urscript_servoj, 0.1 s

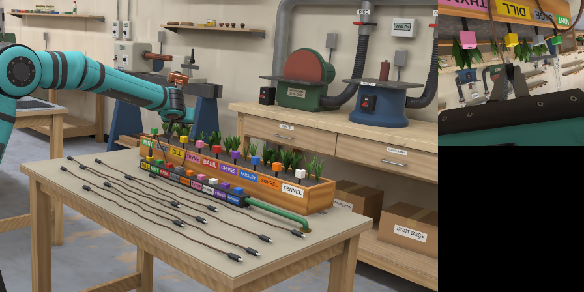R joints 4 16 91 67 29 -79, 985 37 186, 81 40 -44, -45 89 -2, 13. Camera -398 -1068 505, 81 55 -22, 57 -82 6
servoj([0.0690, 0.2729, 1.5862, 1.1684, 0.5133, -1.3807])
rq_move(226)

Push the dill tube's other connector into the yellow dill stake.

servoj([0.0298, 0.3265, 1.5520, 1.3159, 0.4467, -1.4799])
rq_move(255)
